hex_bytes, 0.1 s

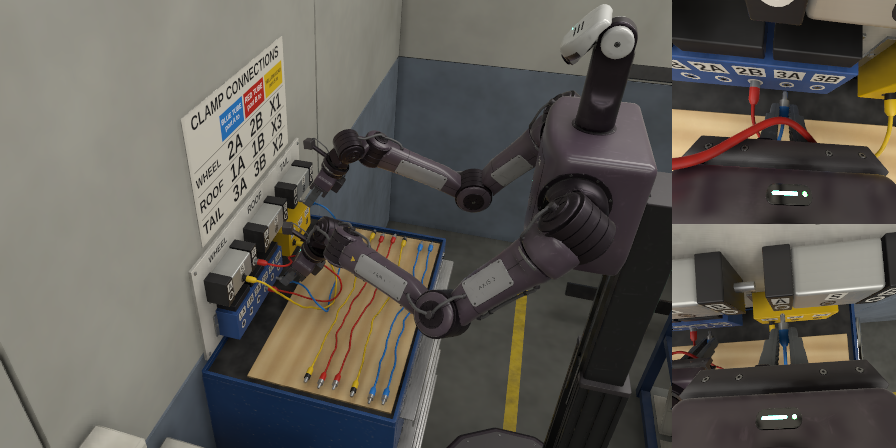R -70 879 1340, -48 86 15, 30 0 95, 12. L -127 1001 1161, -55 82 17, 30 0 95, 13. Base. Camera 1085, 0 58 81, 100 0 0

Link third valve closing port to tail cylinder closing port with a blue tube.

811802815800800800FF2816801812800800800FFF800800800
